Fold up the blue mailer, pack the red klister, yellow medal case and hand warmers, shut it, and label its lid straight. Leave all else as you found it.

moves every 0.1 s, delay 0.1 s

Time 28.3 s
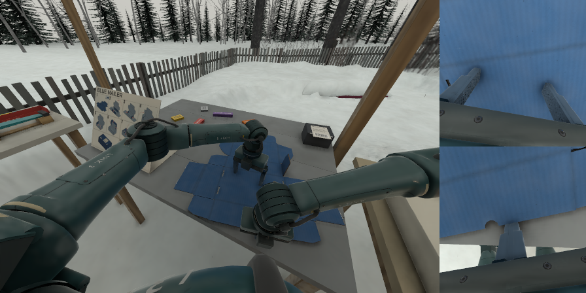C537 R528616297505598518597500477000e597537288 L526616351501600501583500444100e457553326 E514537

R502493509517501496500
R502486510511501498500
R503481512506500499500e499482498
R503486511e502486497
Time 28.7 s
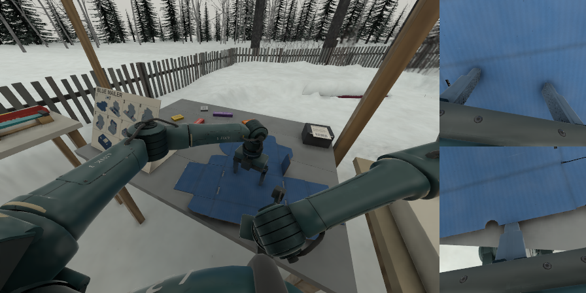C537 R529612298509593535597499476000e592535290 L526616351501600501583500444100e457553326 E514537

hold
hold
R501499506
R502498507
R503493511502499501500
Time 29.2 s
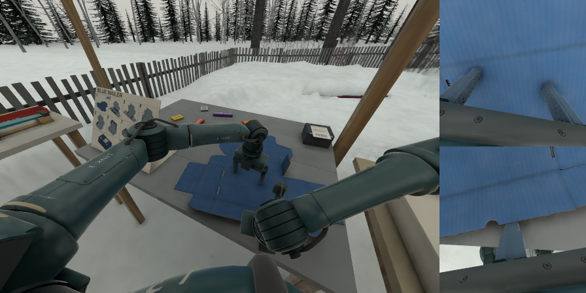C537 R529610298509593536597499476000e593532290 L526616351501600501583500444100e457553325 E514537

R505488516502498503500
R506487521503497506500
R507488523503496509500
R507489526504495512500
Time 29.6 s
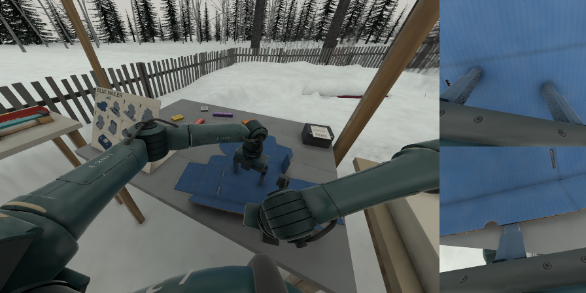C537 R530606302504593538598504479000e598529287 L526616351501600501583500444100e457553325 E514537

R508490530504494514500
R509492532504494514500
R509494533504495513500
R509501535504496510500 L499516498
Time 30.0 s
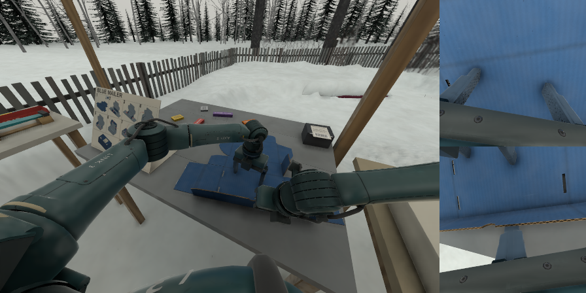C537 R533602312484590541597523488000e612531276 L526616351501600501583500444100e457553325 E514537

R509508535503497507500 L499515498
R508515531501498504500
R506518525500499503500
R505519519499500502500e496507505
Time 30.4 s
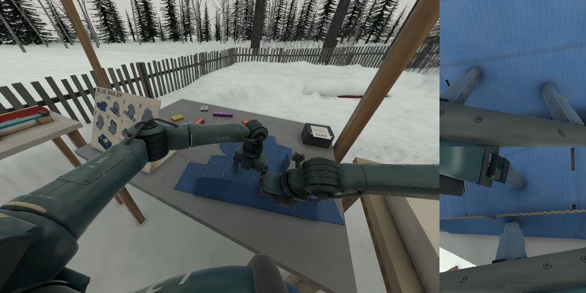C537 R535605325472586542594534493000e616536272 L526616351500600501583500444100e457553325 E514537

R504519516498500502500
R504518515
hold
hold
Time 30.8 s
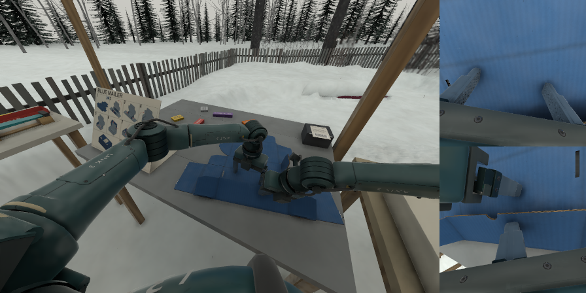C537 R536609328469586539593537493000e615537274 L526616352501600501583500444100e457553326 E514537

hold
R503511510
hold
hold
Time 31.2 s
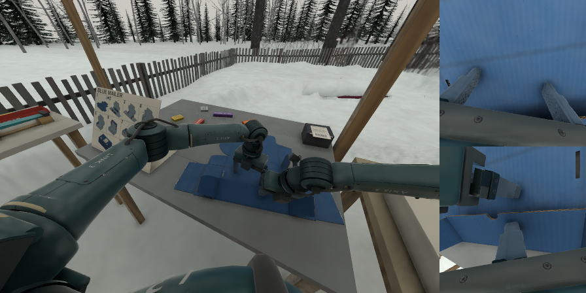C537 R536610329469587539593537493000e615537274 L526616351501600501583500444100e457553326 E514537

R502510508
R502511508
hold
hold
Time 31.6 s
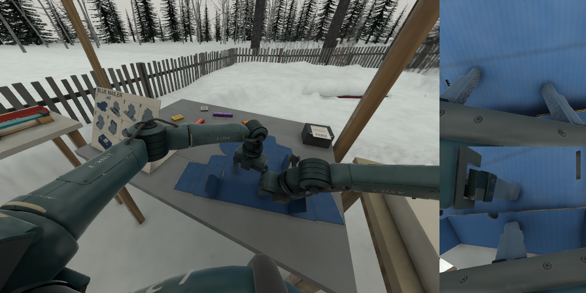C537 R537611329469587539593536492000e615538274 L526616351501600501583500444100e457553326 E514537

hold
hold
R504492491498501498500
R507479475495502496500
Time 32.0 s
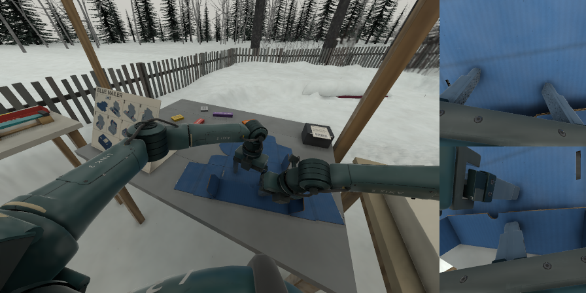C537 R537611329469587539593536492000e615538274 L526616351501600501583500444100e457553326 E514537

R511478463494502496500
R516484459493501497500
R522493457492501499500
R524500457491501500500
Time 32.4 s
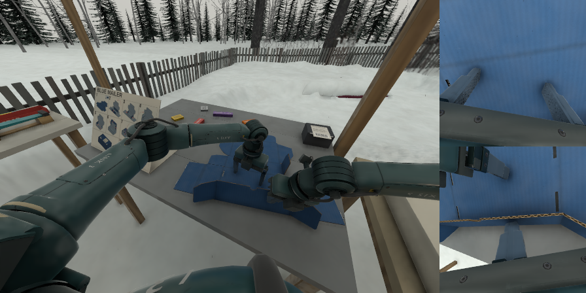C537 R541603315475591533594531487000e620532267 L526616351501600501583500444100e457553325 E514537

R516502472494500500500e513498477
hold
hold
hold
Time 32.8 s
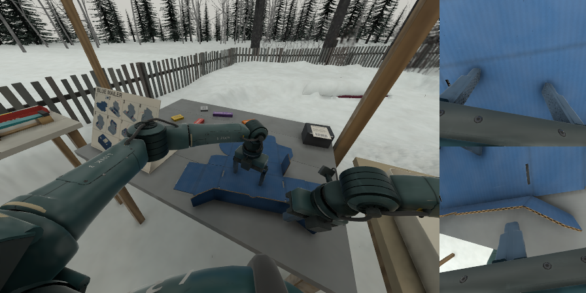C537 R547603303475593526594529485000e625531257 L526616351501600501583500444100e457553325 E514537

R514515493503500499500
R528526487506500498500
R535524491505500499500
R535516500
